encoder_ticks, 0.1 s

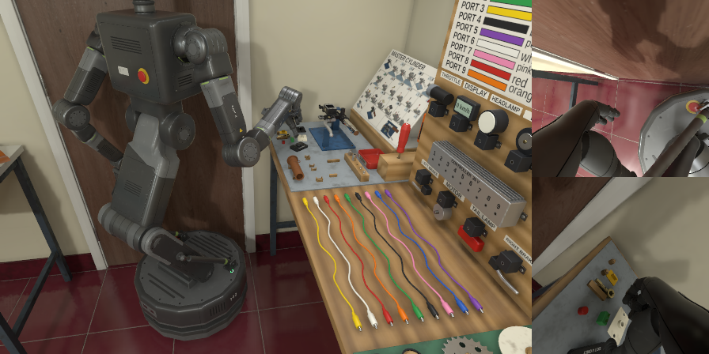R joints -5 21 9 115 37 -74 -49, 396 -305 865, 22 -22 -95, 71 71 0, 37, tips 16 10 117, 15 81 113, 6 43 74, -10 41 65, -22 39 60. L joints -44 6 1 76 3 -39 89, -70 258 531, -11 -55 -83, 5 -84 54, 96, tips 15 12 123, 21 -106 124, 4 -106 125, -13 -107 122, -28 -104 102. Torso joints 384. Base. Camera -747 -974 1484, 69 49 -54, 58 -82 0
1992,2286,2151,3362,2471,1207,1488,37,16,10,117,15,81,113,6,43,74,-10,41,65,-22,39,60,1547,2121,2064,2916,2087,1602,3063,96,15,12,123,21,-106,124,4,-106,125,-13,-107,122,-28,-104,102,384,0,0,2048

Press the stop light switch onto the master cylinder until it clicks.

1993,2285,2151,3363,2470,1208,1489,24,17,20,107,16,71,108,6,43,75,-10,41,66,-21,39,60,1546,2121,2064,2916,2086,1602,3063,96,15,12,123,21,-106,124,4,-106,125,-13,-107,122,-28,-104,102,384,0,0,2048
